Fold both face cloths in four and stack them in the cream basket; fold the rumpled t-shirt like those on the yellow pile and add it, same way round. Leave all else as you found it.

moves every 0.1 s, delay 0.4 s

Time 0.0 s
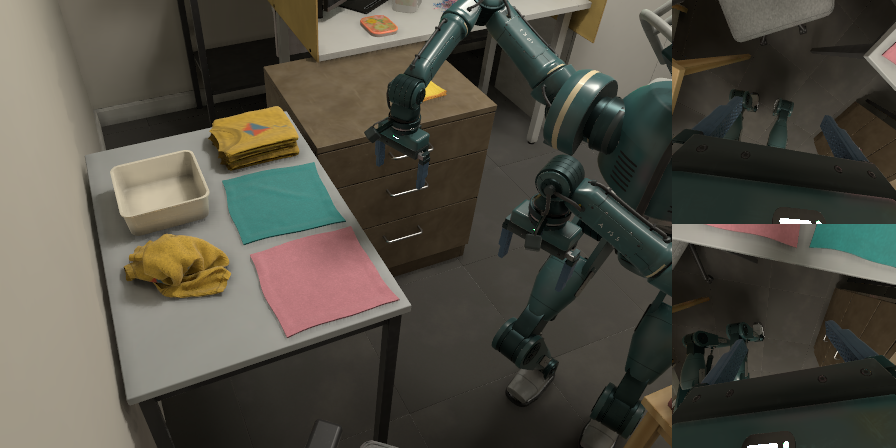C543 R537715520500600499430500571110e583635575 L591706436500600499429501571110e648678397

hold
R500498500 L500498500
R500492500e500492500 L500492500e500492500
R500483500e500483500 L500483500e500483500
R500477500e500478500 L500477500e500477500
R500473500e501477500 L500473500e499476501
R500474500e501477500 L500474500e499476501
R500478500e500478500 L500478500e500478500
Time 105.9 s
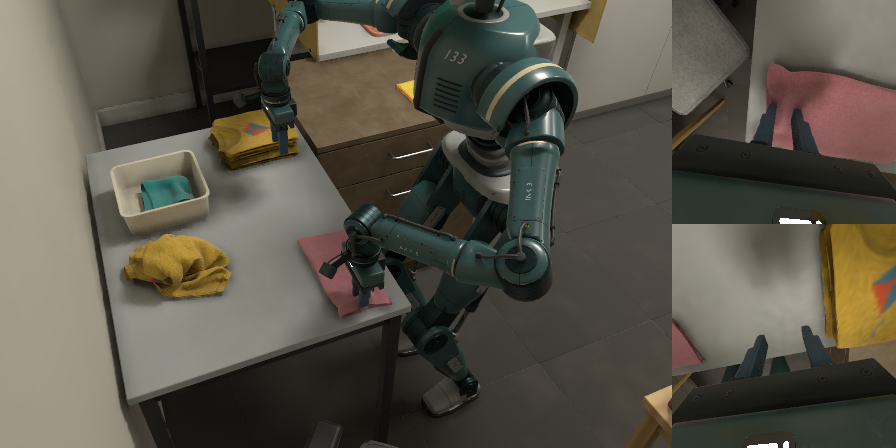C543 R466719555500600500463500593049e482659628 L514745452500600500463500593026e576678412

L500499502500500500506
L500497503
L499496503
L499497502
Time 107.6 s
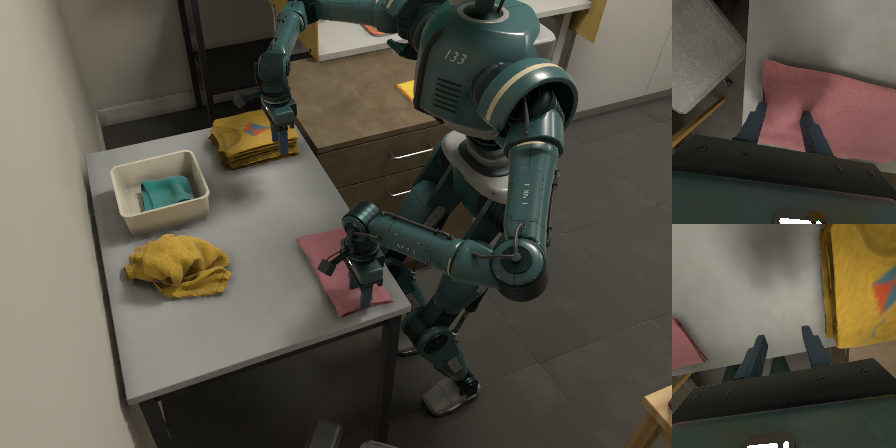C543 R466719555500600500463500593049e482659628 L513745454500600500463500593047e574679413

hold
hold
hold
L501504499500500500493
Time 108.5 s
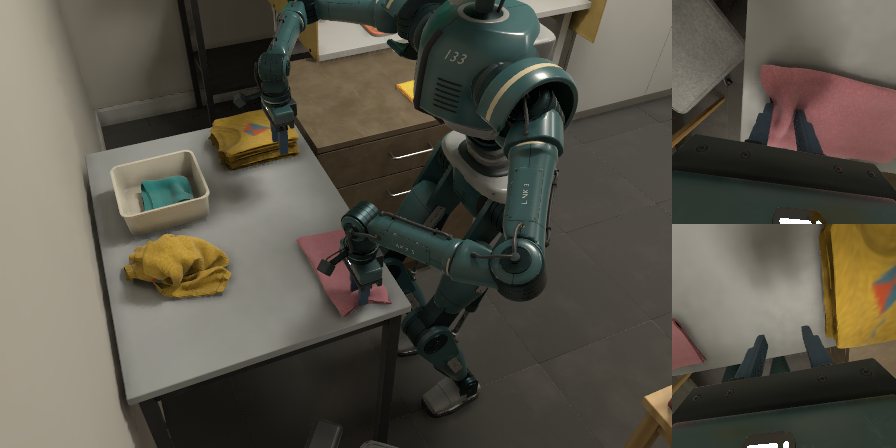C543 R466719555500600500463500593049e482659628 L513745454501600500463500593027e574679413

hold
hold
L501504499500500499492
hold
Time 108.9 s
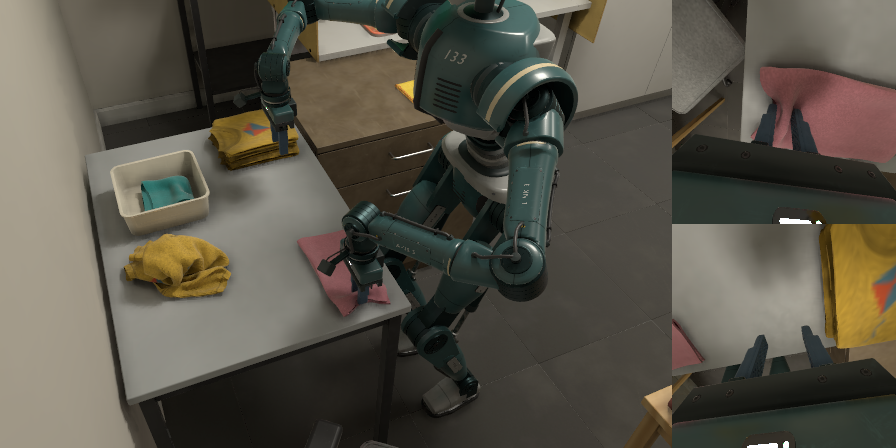C543 R466719555500600500463500593049e482659628 L513745454500600500463500593021e574679413

L500503499
hold
L501503499499500500492
hold
L501504499500500500495
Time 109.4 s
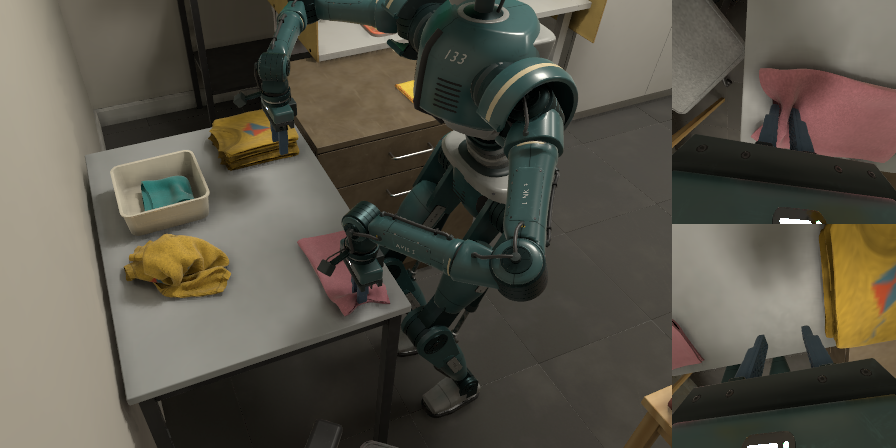C543 R466719555500600500463500593049e482659628 L513745454500600500463500593015e574679413

L501504499500500499495
L501504499500500499495
hold
hold
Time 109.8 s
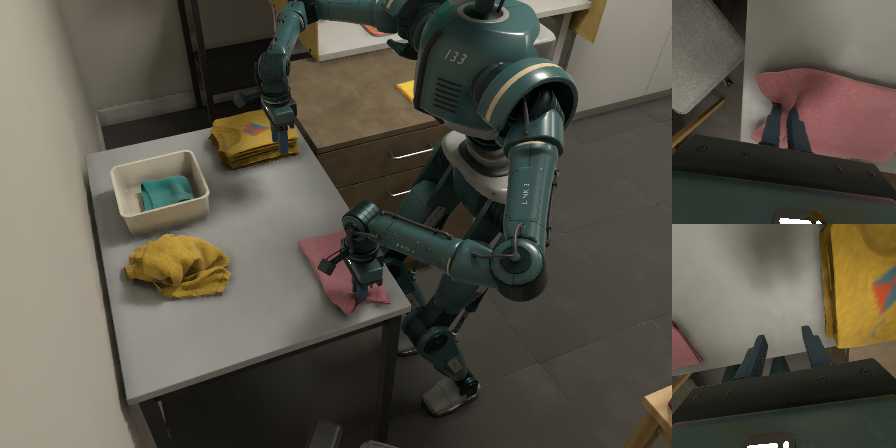C543 R466719555500600500463500593049e482659628 L513745454500600500463500593010e574679413

L500503499
hold
hold
L501504499
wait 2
L500497500499500500500
L499493501498500499500
L498488504496499499500
L497483507495500498500
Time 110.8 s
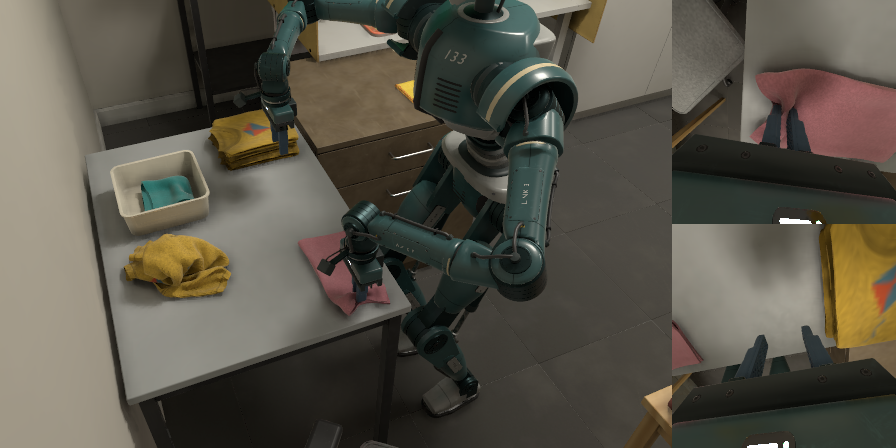C543 R466719555500600500463500593049e482659628 L513745454500600500463500593009e574679413

L496482507495500498500
L496483508495500498500
L496483510493500498500
L495483512492500497500
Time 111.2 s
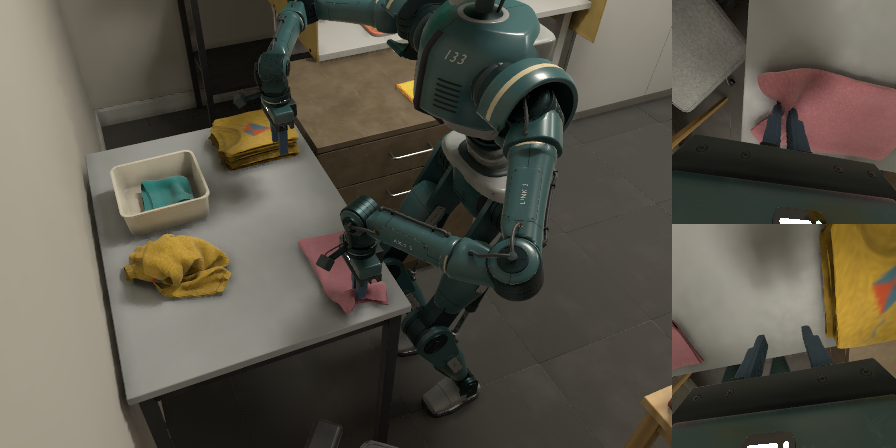C543 R466719555500600500463500593049e482659628 L513741455502600496462504593009e571678413

L494484514492500496500
L494485515492500496500e468492513
L493487516491500496500e466486513
L493491516491500496500e466485515
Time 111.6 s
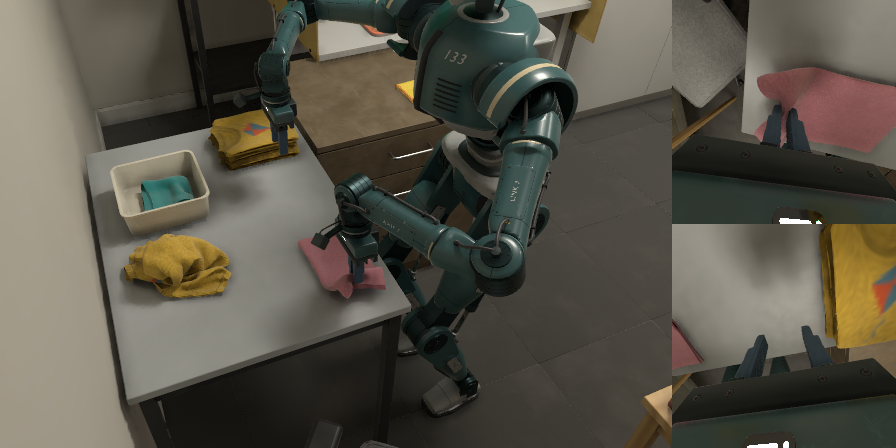C543 R466719555500600500463500593049e482659628 L511734459504599489463512592009e565678415

L493496517491500496500e467487518
L492499518491500496500e468489521
L492502519491500496500e468488524
L492503520491500496500e469488527
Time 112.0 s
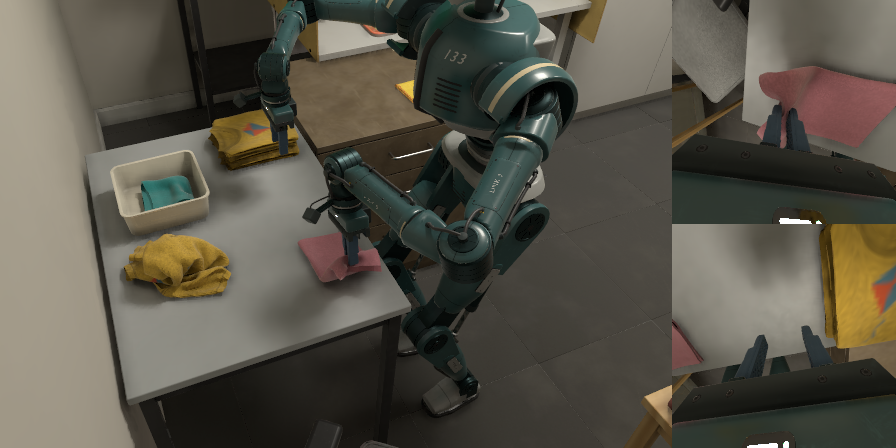C543 R466719555500600500463500593049e482659628 L508727466510596475464527589009e548673423

L492504519491500496500e470489530
L492505519491500496500e472489532
L492507517491500496500e476490531
L493507516492500497500e479493532
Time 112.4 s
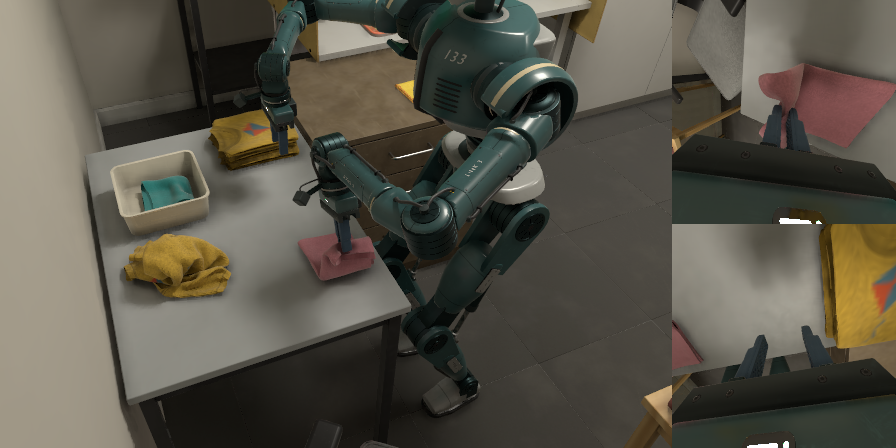C543 R466719555500600500463500593049e482659628 L505727474515591462465541584009e534668433

L494510515493500497500e482494531
L494513514493501497500e484496532
L494515513493501497500e486498533
L495516512494500498500e488499532
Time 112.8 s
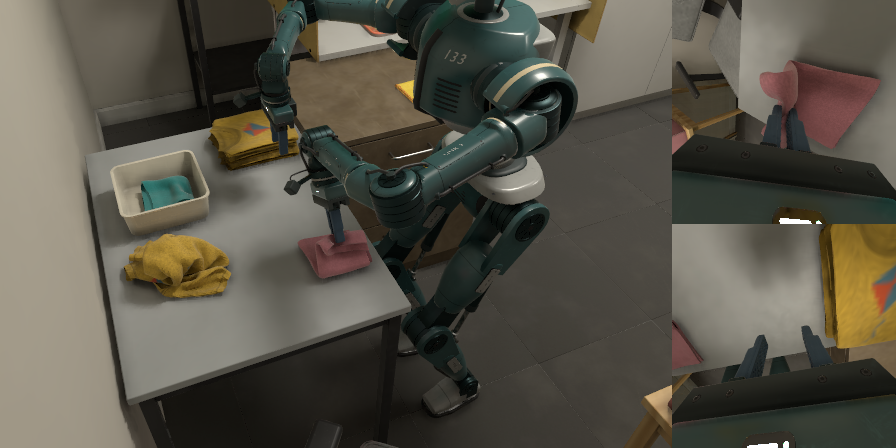C543 R466719555500600500463500593049e482659628 L502729481520585451468553579009e526665444

L496514509495500498500e492501526
L497510506497500499500e495501518
L499506503
hold
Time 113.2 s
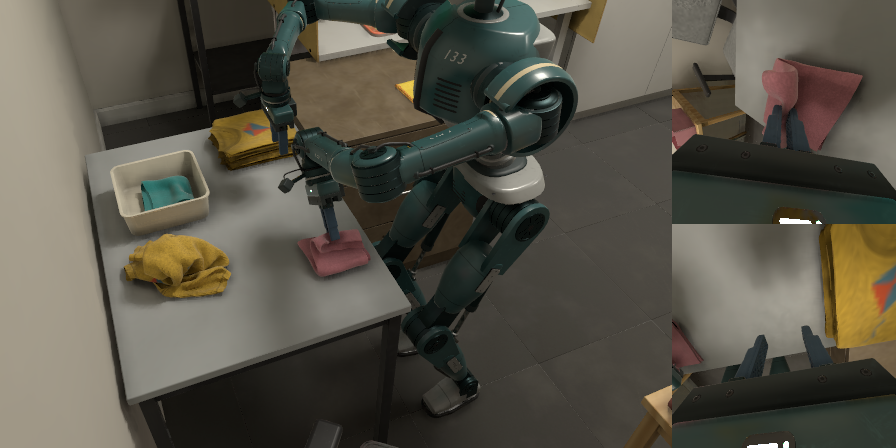C543 R466719555500600500463500593049e482659628 L499735488524577441471564572008e518663461

L500500500500500500500
L500500500
hold
L500497501498500499500
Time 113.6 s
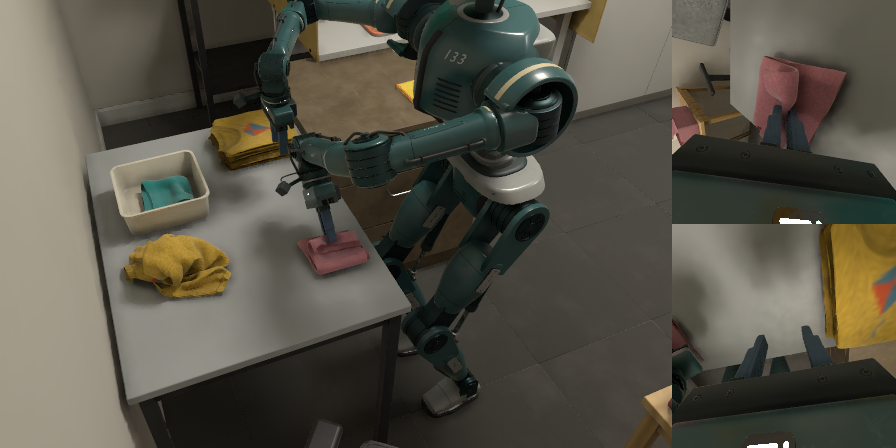C543 R466719555500600500463500593049e482659628 L498739490525574438472567569009e517664466

L499493502497500498505
L499493504497501498500
L498495505498501499514
L498497504499500500500
L498498504501500501500
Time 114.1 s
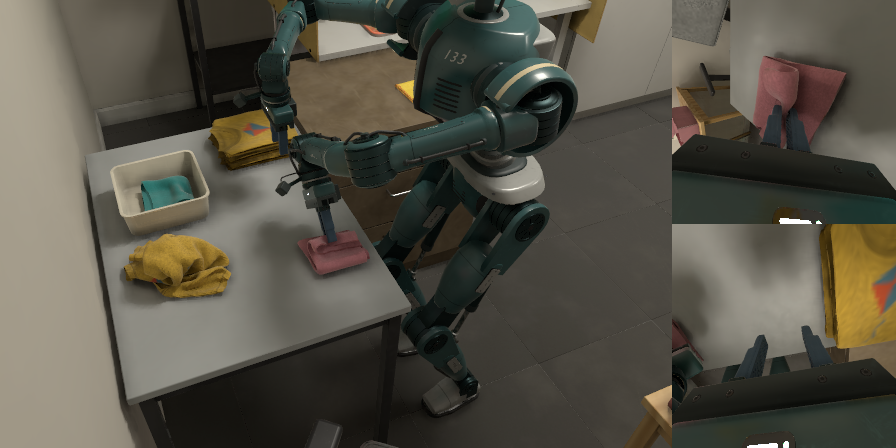C543 R466719555500600500463500593049e482659628 L498738490526573437472568568009e516663467

L499499504502500501496
L499499503502500501503
L499500503502500501500
L498500502502500501507
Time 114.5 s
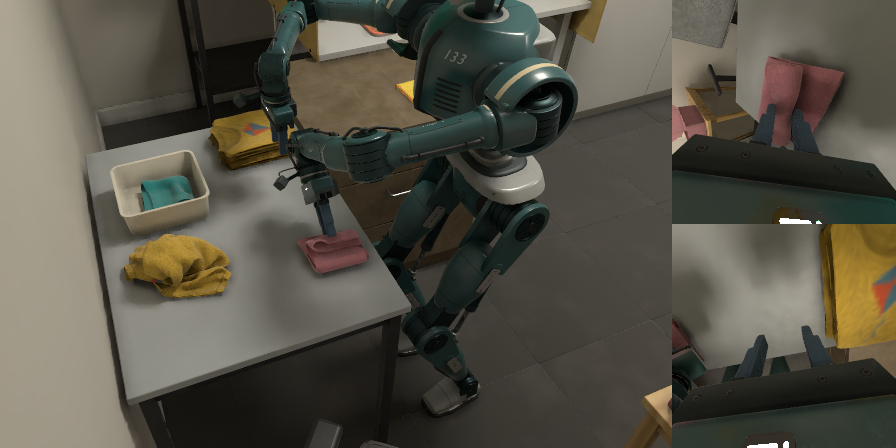C543 R466719555500600500463500593049e482659628 L497736492526571435473570566023e516663469

L499500502502500501500
hold
hold
hold
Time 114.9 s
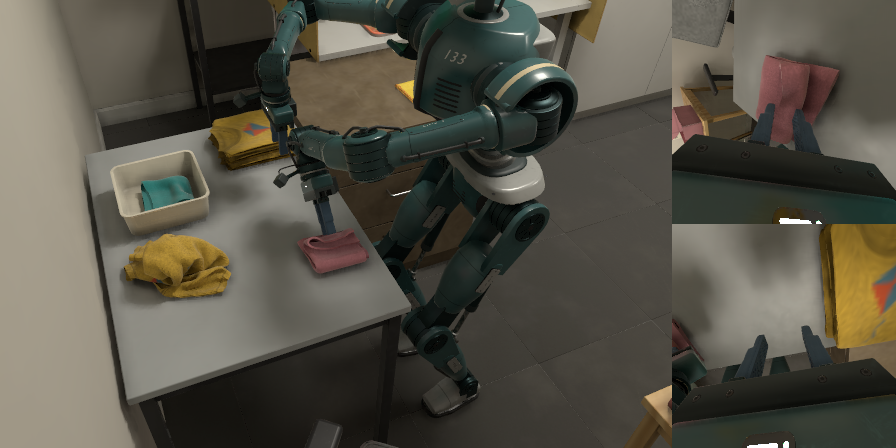C543 R466719555500600500463500593049e482659628 L497736493525574437472567569030e516663469

hold
hold
hold
hold
